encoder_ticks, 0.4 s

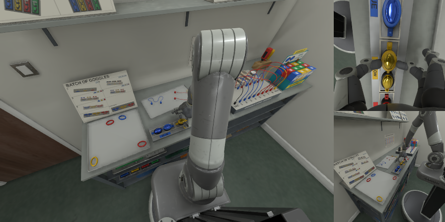R joints 6 22 -15 128 18 41 -65, 458 -86 870, 4 18 -98, 98 16 7, 33, tips 0 -30 158, 30 95 176, 0 27 160, -30 94 176. Torso joints 730. Base. Camera 14 138 1593, 61 -15 -78, -24 -97 0
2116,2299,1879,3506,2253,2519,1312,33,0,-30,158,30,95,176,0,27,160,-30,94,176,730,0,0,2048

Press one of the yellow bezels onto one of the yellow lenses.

2118,2305,1881,3506,2260,2513,1310,19,0,-27,157,30,95,176,0,22,159,-30,95,176,730,0,0,2048
